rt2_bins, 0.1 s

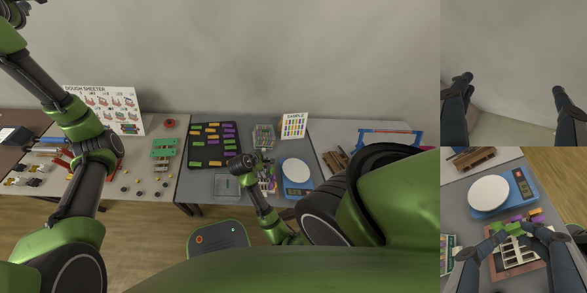R 327 -315 107, -25 -59 -77, -87 49 -8, 19, tips 0 -19 145, 12 20 147, -12 14 145. L 714 346 728, 94 17 28, 26 16 -95, 126, tips 0 75 145, 12 -74 147, -12 -74 147. Base. Head -14 57. Camera 101 -16 781, 53 -13 -84, -24 -97 0

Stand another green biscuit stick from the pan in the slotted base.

0 128 128 128 128 128 128 244 128 128 128 128 129 128 128 129 128 128 128 128 128 128 128 0 128 128 128 128 128 128 128 128 128 128 128 128 128 128
